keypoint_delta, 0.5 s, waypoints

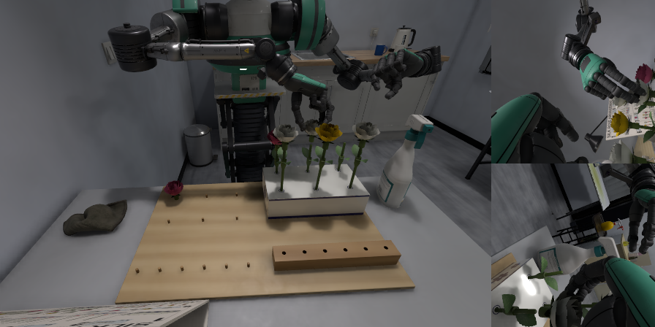R 175 248 572, 17 89 -42, 96 -6 26, 42, tips 14 18 124, 24 75 126, 6 75 125, -10 43 56, -22 42 51. L 337 163 573, -45 45 -77, 83 53 -17, 10, tips 15 -29 124, 15 -65 125, 6 -43 74, -10 -40 66, -22 -39 59. Base. Camera 1272, -1 54 84, 100 3 0

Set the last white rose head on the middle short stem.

R500504500514499504486501496t504532491i498482496m500485495r500500500l501499501 L499500501506503498498499499t500500500i500500500m500500500r500500500l501500499 B500500500
